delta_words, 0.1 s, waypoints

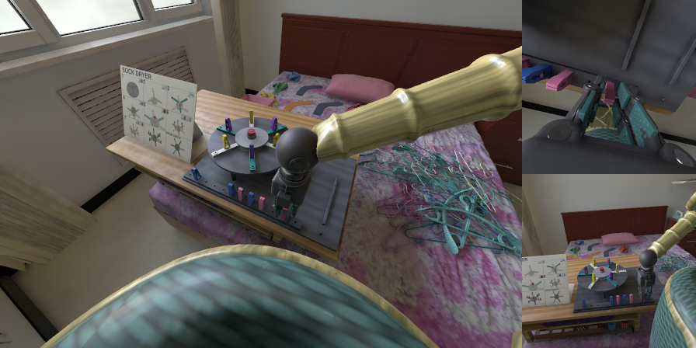R 71 456 250, 0 100 -1, 89 0 -46, 24. Camera 524, 0 76 65, 100 0 0

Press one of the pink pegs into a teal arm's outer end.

R down 9 tipaway 0
